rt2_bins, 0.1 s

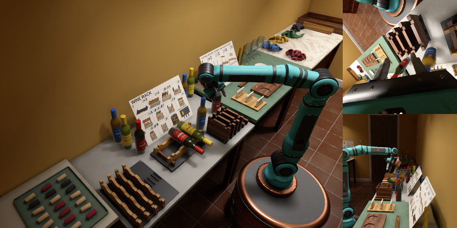R 458 242 277, -14 -49 -86, 22 83 -51, 56. Base. Camera -187 1205 1085, 57 -52 -64, -67 -75 1

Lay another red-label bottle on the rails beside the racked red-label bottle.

0 139 115 129 138 123 101 125 128 128 128
